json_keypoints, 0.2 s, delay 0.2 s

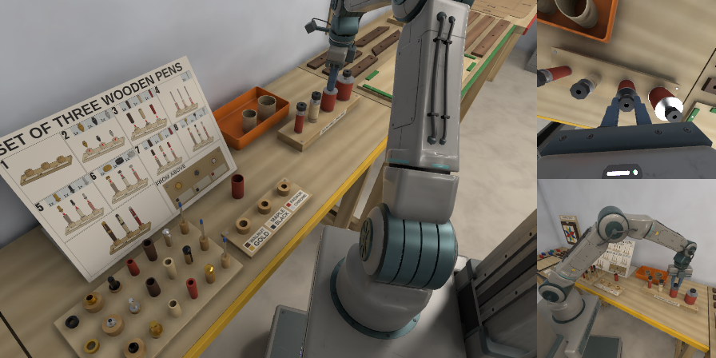R 214 -584 980, 0 0 -100, -8 -100 0, 25. Base. Camera 217 312 1495, 12 -67 -73, -97 -23 5
{"arm": {"points": [214.1, -584.6, 1099.9, 215.6, -562.0, 980.0, 212.1, -606.8, 979.9]}, "base": [0.0, 0.0, 0.000]}

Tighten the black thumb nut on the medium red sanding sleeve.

{"arm": {"points": [214.9, -583.9, 1100.7, 223.4, -580.3, 980.6, 205.8, -589.8, 980.8]}}
